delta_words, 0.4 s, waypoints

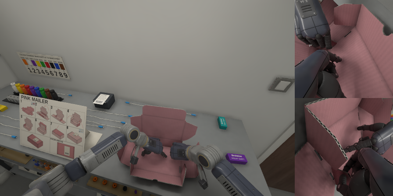R 167 648 368, 26 78 57, -97 22 15, 0, tips 20 38 106, 19 52 109, 7 45 63, -10 43 56, -22 42 51. L 36 672 367, 0 99 15, -100 -1 5, 73, tips 14 12 122, 15 -108 123, 7 -44 74, -10 -40 66, -21 -39 59. Base. Head 7 38. Camera 1534, 0 61 79, 100 0 0

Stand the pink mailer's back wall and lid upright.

R left 1 down 5 away 1 tipnear 1t497521487i507476474m500500500r500500501l500500500 L right 2 up 46 away 1 tipnear 1 cw 1 tipright 1 close 28t501479496i500516502m500500500r500500500l500500500 B500500500
